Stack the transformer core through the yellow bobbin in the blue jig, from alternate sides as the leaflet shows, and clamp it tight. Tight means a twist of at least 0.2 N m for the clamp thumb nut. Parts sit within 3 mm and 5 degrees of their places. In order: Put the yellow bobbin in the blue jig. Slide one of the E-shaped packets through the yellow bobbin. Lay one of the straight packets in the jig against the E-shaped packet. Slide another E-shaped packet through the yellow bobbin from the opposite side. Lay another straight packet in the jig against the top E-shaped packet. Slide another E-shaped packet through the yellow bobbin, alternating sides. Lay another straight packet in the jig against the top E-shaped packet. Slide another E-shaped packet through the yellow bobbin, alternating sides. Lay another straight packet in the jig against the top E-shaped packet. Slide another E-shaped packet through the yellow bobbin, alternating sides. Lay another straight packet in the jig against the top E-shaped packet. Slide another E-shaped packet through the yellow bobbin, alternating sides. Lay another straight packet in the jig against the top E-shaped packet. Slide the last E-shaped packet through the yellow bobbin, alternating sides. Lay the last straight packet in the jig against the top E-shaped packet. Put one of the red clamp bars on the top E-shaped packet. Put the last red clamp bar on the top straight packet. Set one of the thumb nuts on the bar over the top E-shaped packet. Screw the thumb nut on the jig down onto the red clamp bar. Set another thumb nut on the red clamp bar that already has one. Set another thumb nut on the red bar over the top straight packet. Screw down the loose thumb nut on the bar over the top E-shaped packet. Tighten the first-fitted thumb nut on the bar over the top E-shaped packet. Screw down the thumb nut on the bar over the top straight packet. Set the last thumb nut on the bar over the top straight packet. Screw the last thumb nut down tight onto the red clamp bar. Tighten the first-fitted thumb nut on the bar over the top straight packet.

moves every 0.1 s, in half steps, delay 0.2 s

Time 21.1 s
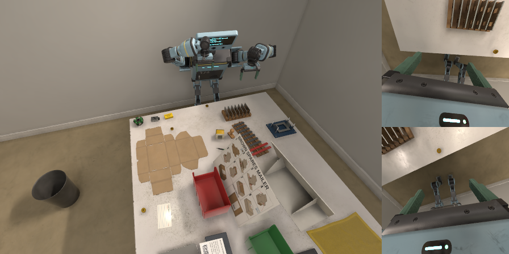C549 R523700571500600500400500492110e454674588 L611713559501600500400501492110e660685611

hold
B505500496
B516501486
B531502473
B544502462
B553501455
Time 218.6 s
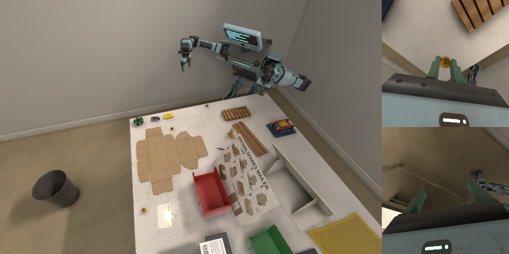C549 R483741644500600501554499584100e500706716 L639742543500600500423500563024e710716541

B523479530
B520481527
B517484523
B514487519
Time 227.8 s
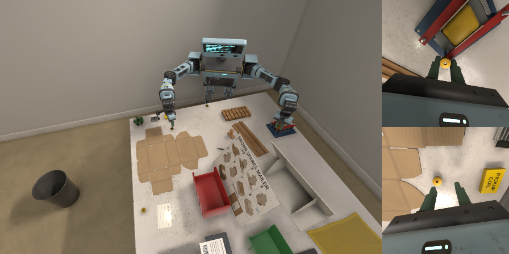C549 R454767493500600500453500588044e454713570 L655759468500600500575500434024e672718542

L502502500500614500500
L502502500500616500500
L500502500498616500500
L500502500498614500500e504494502
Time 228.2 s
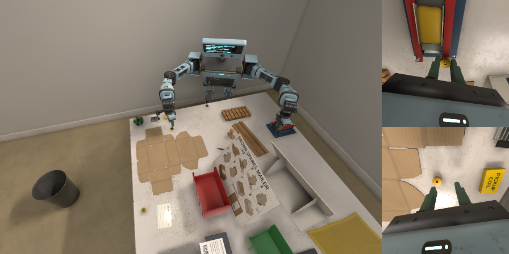C549 R454767493500600500453500588044e454714570 L655759468500600500497500400024e672718542

L502502500500616500500
L502502500500616500500
L502502500498614500500
L502502500498614500500e504498502
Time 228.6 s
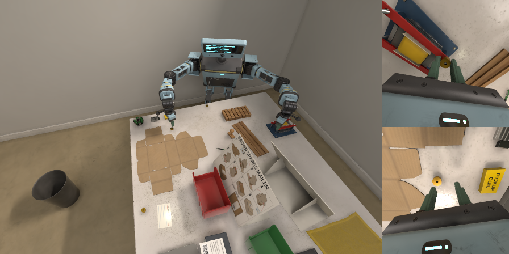C549 R454767493500600500453500588044e454714570 L655759468500600500421500439024e672718542

L502502500500616500500
L502502500500616500500
L502502500500616500500
L502502500500616500500e500496500
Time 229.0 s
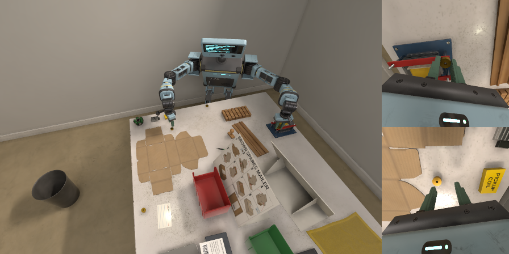C549 R454767493500600500453500588044e454713570 L655759468500600500402500522024e672718542

L502502500500614500500
L502502500498614500500
L502502500498616500500
L502502500500614500500e502496504
